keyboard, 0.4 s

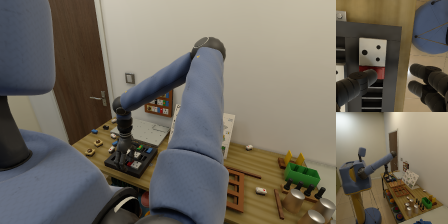R -213 665 671, -3 100 -7, -36 -8 -93, 51, tips 0 -35 175, 15 38 178, -15 38 178. Base. Camera 738, 1 45 89, 100 -2 0

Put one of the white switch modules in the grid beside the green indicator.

> d26 r83 w3 e2 z20 thumb 0 1 -1 index 0 2 0 middle 0 2 0
